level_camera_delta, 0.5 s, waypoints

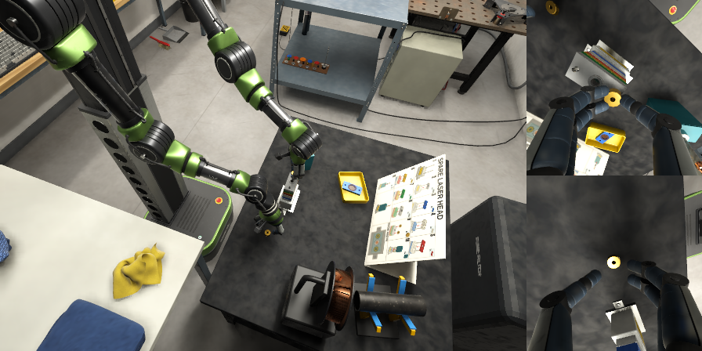R 57 992 425, -3 100 2, -82 -3 57, 36, tips 0 -27 146, 12 26 146, -12 26 146. L 157 891 618, 4 100 -8, -18 8 98, 13, tips 0 16 144, 12 -15 145, -12 -14 145. Base. Camera 1054, 3 83 56, 100 -4 0

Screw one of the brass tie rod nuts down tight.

R500500500500500500501t500500500i500500500m500500500 L501500499506653500487t500477489i500520492m500516494 B500500500
